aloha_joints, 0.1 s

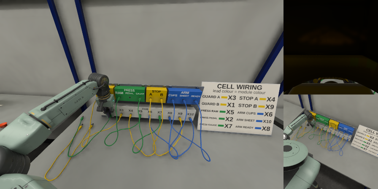R joints -83 106 75 97 -104 -91 -18, 696 263 93, 20 0 -98, 2 -100 0, 14. Torso joints 573. Base. Camera 245 11 482, 88 11 -46, 12 -99 0
[-1.444, 1.842, 1.316, 1.686, -1.812, -1.589, -0.323, 0.12, 0.573, 0.000, 0.000, 0.000]

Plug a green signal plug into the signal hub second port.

[-1.432, 1.840, 1.319, 1.673, -1.800, -1.575, -0.322, 0.00, 0.573, 0.000, 0.000, 0.000]
